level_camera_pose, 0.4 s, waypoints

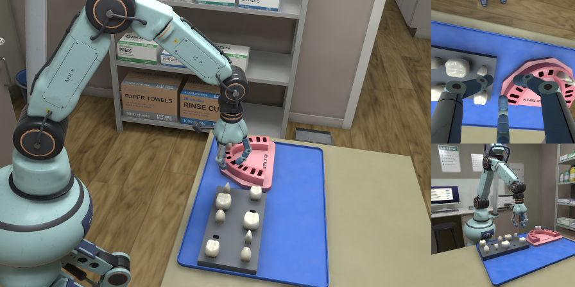R 74 789 1001, 2 100 4, 49 -4 87, 39, tips 0 -27 147, 24 14 147, -24 14 147. Base. Camera 905, 3 59 81, 100 -5 0
R519697500502600504549496587039t500500500i500500500m500500500 B500500500

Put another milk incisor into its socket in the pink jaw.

R518703489501600501548499588038
